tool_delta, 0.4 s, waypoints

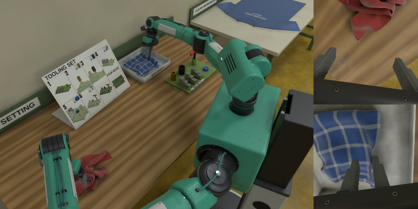R -60 963 1463, -17 97 -20, 64 26 73, 22. L -322 877 511, -1 100 0, 99 1 -12, 100. Base. Camera 1023, 0 69 72, 100 1 0

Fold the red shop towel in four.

R500484428500500500500 L500500500500500500500 B500500500
